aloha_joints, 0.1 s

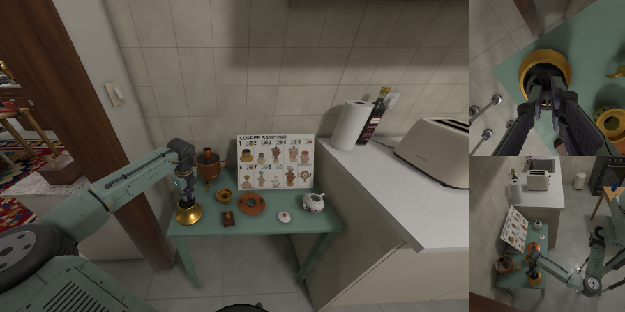R joints -82 98 88 105 -90 -90 90, 671 265 126, 6 13 -99, 92 -40 0, 11. Torso joints 600. Base. Camera 244 10 647, 82 9 -57, 11 -99 0
[-1.424, 1.702, 1.539, 1.837, -1.567, -1.563, 1.564, 0.09, 0.600, 0.000, 0.000, 0.000]

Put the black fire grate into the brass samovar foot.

[-1.425, 1.699, 1.542, 1.836, -1.563, -1.561, 1.566, 0.00, 0.600, 0.000, 0.000, 0.000]
